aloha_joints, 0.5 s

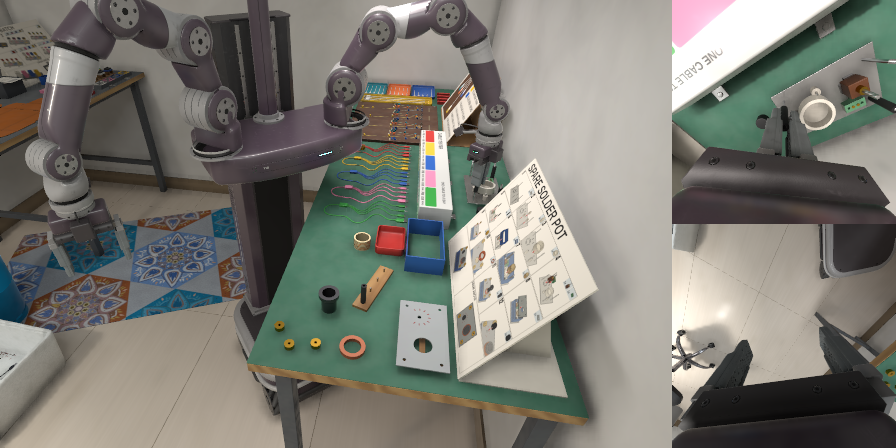R joints 60 13 38 96 0 33 -60, 238 -499 940, 0 0 -100, 0 100 0, 94. L joints 51 30 33 88 0 29 -41, 310 500 878, 0 0 -100, -17 99 0, 12. Torso joints 722. Base. Camera 1022 -396 1482, -70 40 -58, 50 87 0
[0.894, 0.525, 0.581, 1.533, -0.003, 0.499, -0.721, 0.12, 1.050, 0.228, 0.668, 1.670, 0.000, 0.577, -1.050, 1.00, 0.722, 0.000, 0.000, 0.000]

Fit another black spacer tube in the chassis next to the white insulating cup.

[0.895, 0.596, 0.607, 1.499, -0.004, 0.435, -0.721, 0.10, 1.051, 0.228, 0.668, 1.670, -0.001, 0.577, -1.050, 1.00, 0.722, 0.000, 0.000, 0.000]
